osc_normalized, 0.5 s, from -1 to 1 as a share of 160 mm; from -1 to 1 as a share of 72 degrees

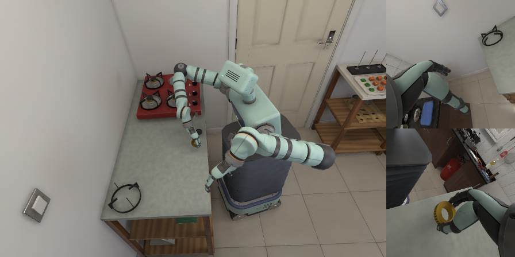R 389 -32 67, 0 0 -100, -20 98 0, 48, tips 13 8 104, 21 70 105, 6 69 105. L 400 428 384, 0 0 -100, -97 -25 0, 81, tips 13 10 103, 18 -89 104, 3 -90 105. Base. Camera 530 816 1118, -11 -67 -73, -96 26 -9

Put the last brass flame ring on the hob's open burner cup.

[0.223, -0.342, 0.515, -0.001, -0.003, -0.148, 0.17, 0.000, 0.000, 0.000, 0.000, 0.000, 0.000, 0.000, 0.000, 0.000, -0.001, -0.002, 0.001, 0.000, 0.000, 0.000, -1.00, 0.000, 0.000, 0.000, 0.000, 0.000, 0.000, 0.000, 0.000, 0.000, 0.000, 0.000, 0.000]
